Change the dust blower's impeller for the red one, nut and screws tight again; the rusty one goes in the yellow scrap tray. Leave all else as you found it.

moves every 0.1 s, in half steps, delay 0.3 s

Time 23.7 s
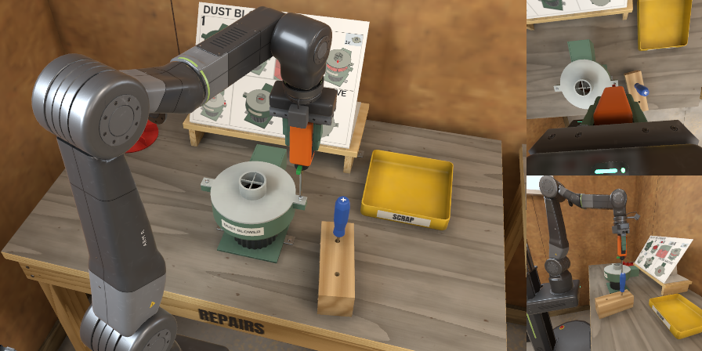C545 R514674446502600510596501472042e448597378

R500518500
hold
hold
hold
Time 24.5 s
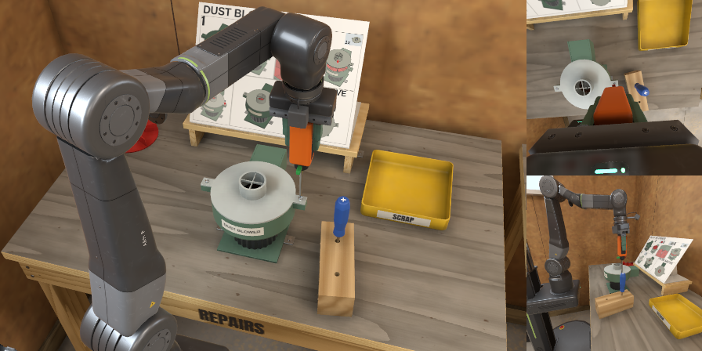C545 R514674446502600509596501472042e448597378

R497486500
R490458502
R479438503
R451444512
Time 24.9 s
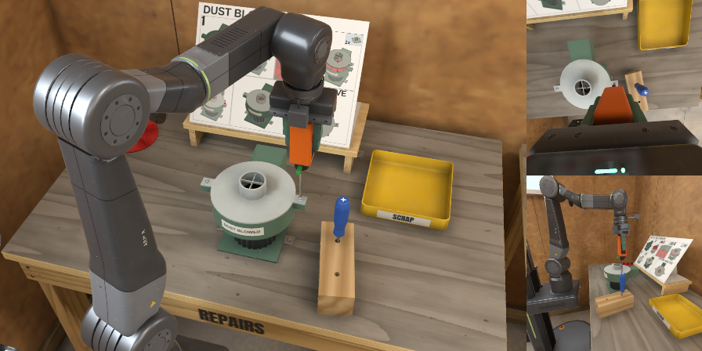C545 R514674446502600509596501472042e448597378

R425458521
R409476525
R403492526
R403500526
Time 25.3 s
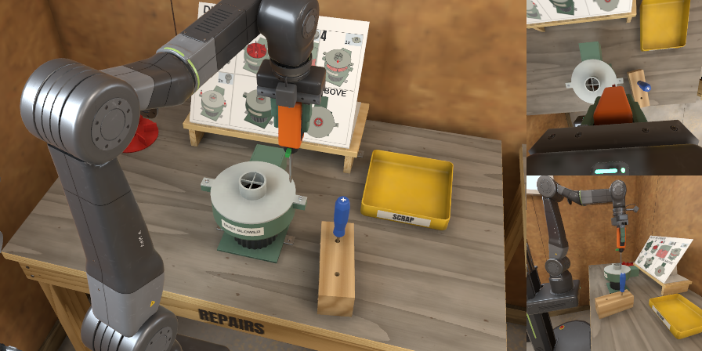C545 R507663448502600509596500472042e445597375

R403500526
R403502526
R406510526
R420530522
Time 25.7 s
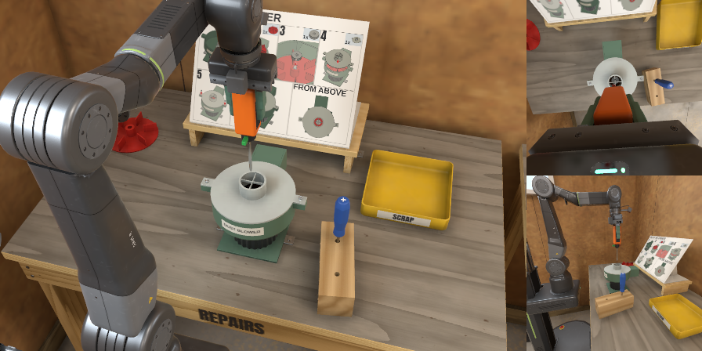C545 R486662454503600508596500472042e441596369

R439546517
R465548510
R486538504
R497518500
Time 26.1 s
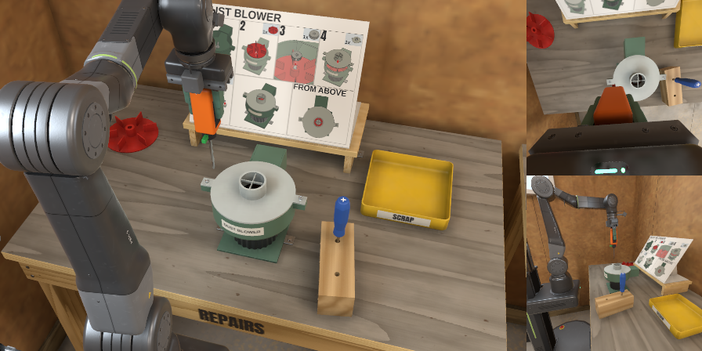C545 R467666459503600509596500472042e440596366

hold
hold
hold
hold
